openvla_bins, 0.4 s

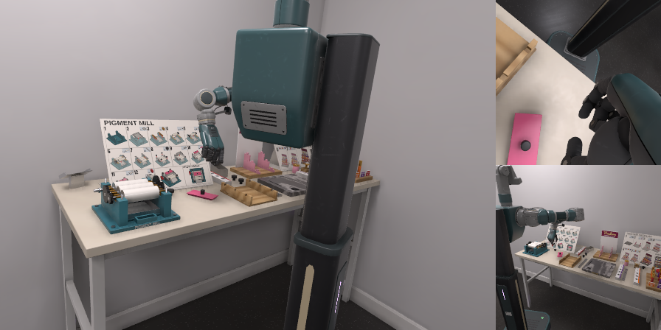R -139 -8 1093, -31 83 46, 59 54 -59, 14, tips 17 26 106, 18 66 107, 6 43 74, -10 40 66, -22 39 59. Base. Camera 1213, 9 -97 -24

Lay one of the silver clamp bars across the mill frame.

173 118 188 99 131 101 24 128 133 126 129 124 127 129 128 127 128 128 127 128 128 127 128 128 128
